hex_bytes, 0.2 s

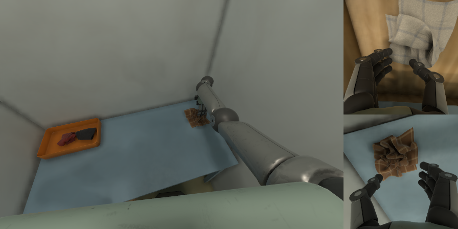R 208 710 595, -1 100 -3, 15 -2 -99, 83, tips 0 -51 145, 23 50 147, 0 49 147, -23 50 146. L -323 918 -48, 3 100 1, -96 3 -27, 38, tips 0 29 145, 23 -27 147, 0 -27 146, -23 -27 146. Base. Head -6 53. Camera 1649, 0 80 60, 100 0 0

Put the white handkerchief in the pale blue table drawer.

8008008008008008005758008008008008008008008008008008008007F4806845800800800B35800800800800800800800800800800800800800800800800800
